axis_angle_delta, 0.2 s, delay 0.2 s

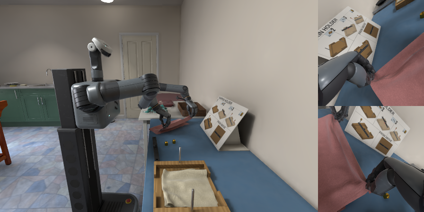R 438 181 86, 0 0 -100, 99 -17 0, 0, tips 16 35 123, 24 47 124, 6 50 125, -13 48 121. L 657 423 85, 1 0 -100, -66 75 0, 0, tips 17 -47 120, 24 -58 125, 6 -57 124, -13 -52 121. Base. Camera 460 -875 502, -6 97 -25, 100 6 0

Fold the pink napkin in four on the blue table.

right position: 0.3 0.0 3.0; rotation: -0.67 -0.66 -0.34 1.5; thumb: 0.4 3.2 -1.5; index: -0.1 -1.7 -0.8; middle: 0.0 -1.0 -0.6; ring: 0.0 0.0 0.0
left position: 0.4 0.0 2.9; rotation: -0.67 -0.66 0.33 1.5; thumb: 0.4 -1.9 -1.0; index: -0.1 1.8 -0.8; middle: 0.0 0.9 -0.4; ring: 0.0 0.0 0.0
base: 0.0 0.0 0.0
